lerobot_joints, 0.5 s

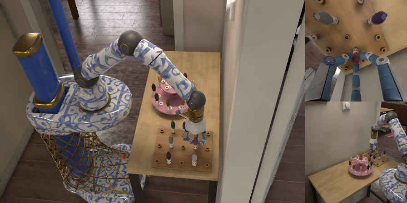R joints 11 42 -11 87 10 52 -54, 558 -168 902, 0 0 -100, 88 47 0, 22, tips 0 -19 147, 16 9 146, -17 10 147. Torso joints 540. Base. Camera 601 -1028 2070, -16 67 -73, 99 15 -9
{"j1.pos": 11.1, "j2.pos": 42.0, "j3.pos": -11.3, "j4.pos": 87.5, "j5.pos": 10.0, "j6.pos": 51.5, "j7.pos": -53.7, "grip.pos": 16, "thumb_x.pos": 0.0, "thumb_y.pos": -18.7, "thumb_z.pos": 146.8, "index_x.pos": 16.4, "index_y.pos": 9.5, "index_z.pos": 146.3, "middle_x.pos": -17.4, "middle_y.pos": 9.8, "middle_z.pos": 146.6, "t1.pos": 540.3, "forward.pos": 0.0, "left.pos": 0.0, "turn_left.pos": 0.0}

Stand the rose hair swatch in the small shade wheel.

{"j1.pos": 11.2, "j2.pos": 42.4, "j3.pos": -11.2, "j4.pos": 87.6, "j5.pos": 10.1, "j6.pos": 50.9, "j7.pos": -53.7, "grip.pos": 1, "thumb_x.pos": 0.0, "thumb_y.pos": -11.9, "thumb_z.pos": 145.1, "index_x.pos": 10.8, "index_y.pos": 6.3, "index_z.pos": 144.7, "middle_x.pos": -10.7, "middle_y.pos": 6.6, "middle_z.pos": 145.0, "t1.pos": 540.3, "forward.pos": 0.0, "left.pos": 0.2, "turn_left.pos": 0.0}
